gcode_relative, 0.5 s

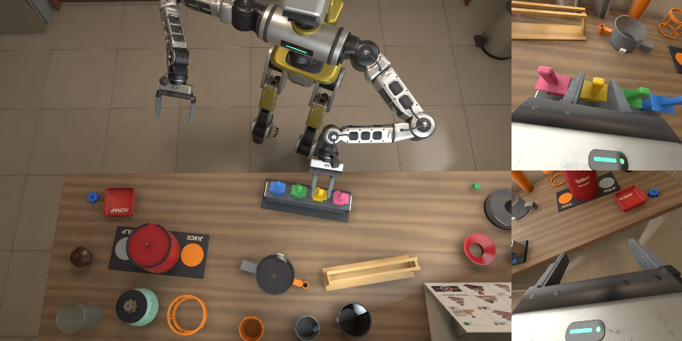R 453 -326 992, 77 16 -62, 21 -98 0, 110. L 493 260 938, 79 19 -58, 24 -97 0, 44. Base. Camera 941 228 2288, -30 -15 -94, -40 92 -1

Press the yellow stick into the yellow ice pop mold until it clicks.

T2 G91 G1 X-30.2 Y-7.1 Z31.9 A-0.2 B0.4 C0.0 S78.1
